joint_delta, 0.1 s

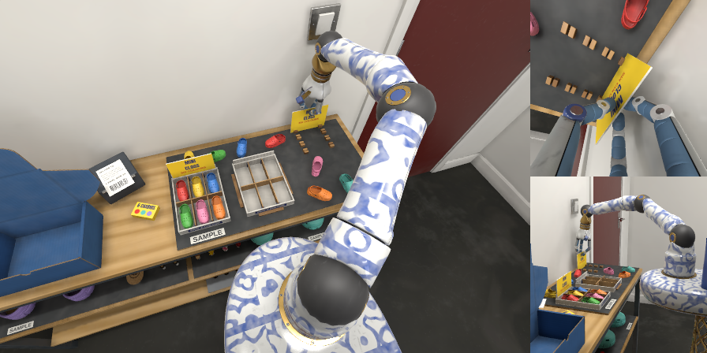R joints 51 65 60 65 -54 68 3, 641 -233 103, 15 0 -99, 99 1 15, 13, tips 0 -13 147, 12 7 147, -13 8 147. Torso joints 539. Base. Head -17 56. Camera 8 130 731, 53 -16 -83, -29 -96 0

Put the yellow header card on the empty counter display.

R501500499502499498501487t500506500i495497500m504497500 B500500500
